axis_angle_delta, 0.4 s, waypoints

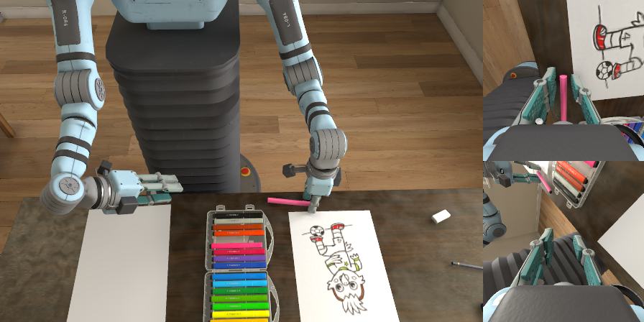R 410 -14 119, -40 68 -62, 30 -53 -79, 36. L 387 338 19, 0 2 -100, 99 -14 0, 27. Camera 850 145 818, -60 1 -80, 2 100 0

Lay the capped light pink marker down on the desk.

right position: 0.0 0.0 0.0
left position: 0.2 0.1 3.1; rotation: -0.51 -0.86 0.00 2.1
